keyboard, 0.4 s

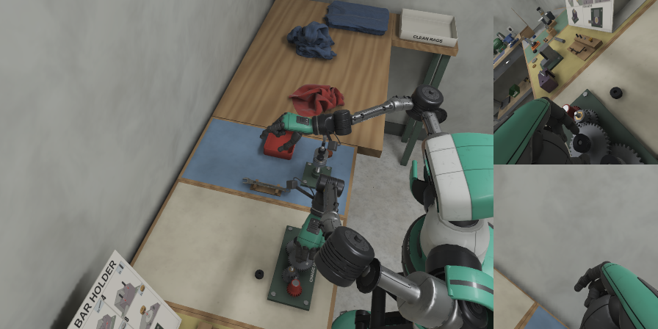R 117 911 1046, -61 79 7, -79 -61 8, 39, tips 15 9 124, 16 84 126, 6 43 74, -10 40 66, -22 40 60. L 205 1068 741, 0 100 1, 42 0 91, 18, tips 15 -24 124, 15 -70 126, 6 -44 74, -10 -40 66, -22 -39 59. Base. Camera 1142, 3 70 72, 100 -4 0

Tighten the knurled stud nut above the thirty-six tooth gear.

L> a1 x5 thumb 0 -5 0 index 0 5 0
